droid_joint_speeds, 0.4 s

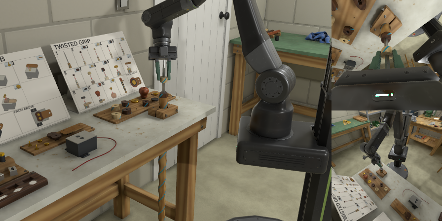R joints 16 35 82 20 80 47, 484 -106 157, -15 40 -91, -93 -36 0, 30. Torso joints 422. Base. Camera 169 1306 600, 20 -91 -37, -98 -22 2

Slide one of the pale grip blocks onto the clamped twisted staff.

[0.00, 0.15, 0.08, 0.02, -0.22, -0.09, 1.00, 0.000, 0.000, 0.000, 0.000]
